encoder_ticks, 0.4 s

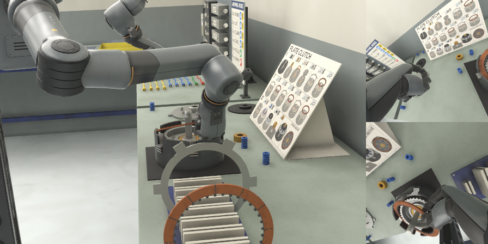R joints 4 68 -13 106 103 -78 96, 461 -284 131, -12 96 -27, 9 -26 -96, 0, tips 17 37 123, 24 52 124, 6 51 124, -14 43 56. L joints 91 53 -88 127 -124 86 -70, 423 43 204, 0 0 -100, -97 -23 0, 0, tips 35 -78 95, 30 -110 121, 6 -40 65, -13 -38 59. Torso joints 735. Base. Camera 66 -1381 493, 29 91 -29, 95 -31 -4
2089,2823,1904,3249,3221,1159,3144,0,17,37,123,24,52,124,6,51,124,-14,43,56,3082,2651,1044,3488,636,3021,1257,0,35,-78,95,30,-110,121,6,-40,65,-13,-38,59,735,0,0,2048

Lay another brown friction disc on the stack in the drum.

2108,2880,1836,3351,3043,1188,3276,0,23,74,102,22,32,114,6,34,114,-14,43,56,3082,2650,1044,3487,637,3021,1257,0,35,-77,95,29,-110,121,6,-40,65,-13,-38,59,735,0,0,2048
